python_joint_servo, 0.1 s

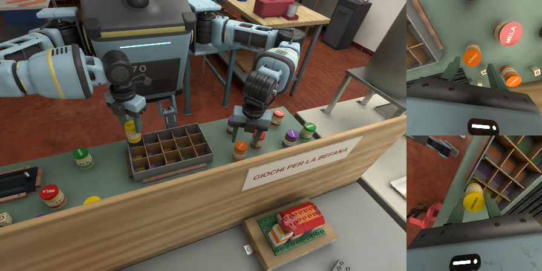R joints 123 34 -93 128 -82 87 -41, 354 -106 125, 0 -1 -100, 70 71 0, 44. L joints 117 48 -93 103 92 -88 25, 503 240 98, 1 -1 -100, 50 87 -1, 61. Torso joints 434. Base. Camera 917 -95 631, -64 28 -72, 35 94 6
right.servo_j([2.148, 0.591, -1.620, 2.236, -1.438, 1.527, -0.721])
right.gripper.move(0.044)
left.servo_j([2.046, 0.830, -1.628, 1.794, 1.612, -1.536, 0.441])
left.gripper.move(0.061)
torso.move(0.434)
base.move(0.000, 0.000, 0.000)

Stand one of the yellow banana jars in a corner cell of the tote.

right.servo_j([2.136, 0.585, -1.628, 2.236, -1.454, 1.520, -0.716])
right.gripper.move(0.040)
left.servo_j([2.036, 0.832, -1.631, 1.804, 1.603, -1.528, 0.450])
